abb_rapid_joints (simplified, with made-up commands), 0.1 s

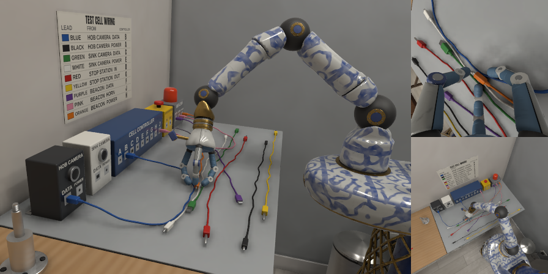R joints 7 47 27 93 18 43 80, 533 239 20, -8 51 -85, 14 -84 -52, 34, tips 0 -28 147, 22 12 146, -21 9 145. Torso joints 524. Base. Camera 313 1050 433, 23 -92 -32, -96 -26 7
MoveAbsJ [6.7,46.6,27.4,93.4,17.5,42.7,80.5], v10, fine, tool0;
g_MoveTo 34.2;
Set_thumb [0.0,-27.6,146.6];
Set_index [22.2,12.1,145.7];
Set_middle [-20.5,9.0,144.8];
Set_torso [524.5];
Set_base [0.0,0.0,0.0];

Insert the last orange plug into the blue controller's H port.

MoveAbsJ [7.8,46.7,27.4,93.5,17.5,43.2,79.4], v50, fine, tool0;
g_MoveTo 47.2;
Set_thumb [0.0,-28.7,146.8];
Set_index [26.4,15.3,146.7];
Set_middle [-30.1,17.8,147.1];
